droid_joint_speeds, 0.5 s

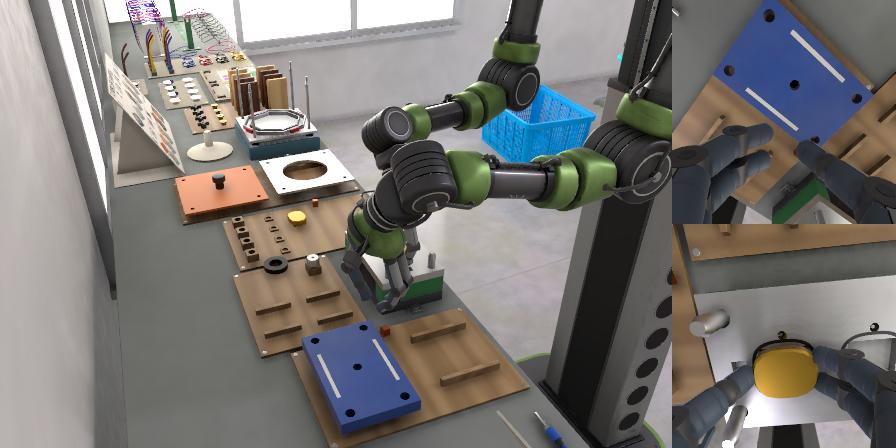R joints -17 2 92 38 -82 106, 457 -34 89, 0 0 -100, 0 -100 0, 43, tips 0 -30 145, 12 30 146, -12 30 147. L joints 1 15 89 33 -80 125, 597 169 166, 0 0 -100, 58 -82 0, 18, tips 0 18 145, 12 -17 146, -12 -17 146. Torso joints 784. Base. Camera 884 830 737, -28 -81 -52, -94 34 -3

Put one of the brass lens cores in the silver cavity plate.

[0.00, 0.00, -0.01, 0.00, 0.02, 0.01, 0.77, 0.000, -0.026, 0.009, 0.000, 0.018, 0.005, 0.000, 0.020, 0.007, 0.00, 0.00, 0.00, 0.00, 0.00, 0.00, 0.85, 0.000, 0.000, 0.000, 0.000, 0.000, 0.000, 0.000, 0.000, 0.000, 0.000, 0.000, 0.000, 0.000]
